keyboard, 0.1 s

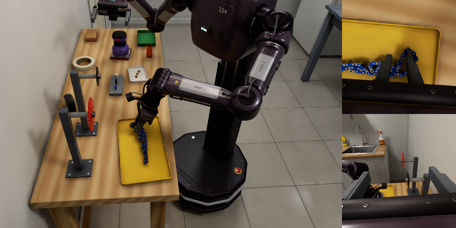R -205 481 1015, 2 7 -100, -100 -6 -3, 110. L -105 841 823, -40 91 -7, -18 0 98, 26. Camera 884, 3 68 73, 100 -4 0

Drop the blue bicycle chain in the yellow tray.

-
